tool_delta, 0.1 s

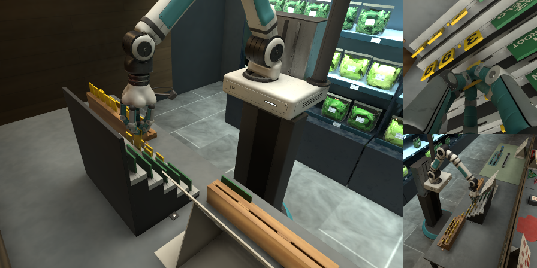R -182 436 692, -8 99 -7, -73 -10 -67, 7, tips 0 -4 146, 11 -3 148, 8 13 146, -8 13 146, -10 -3 150. Base. Camera 627, 2 55 84, 100 -3 0

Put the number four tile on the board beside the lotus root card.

R519517509500500500493t500508495i485505490m494490494r506489493l519505489 B500500500
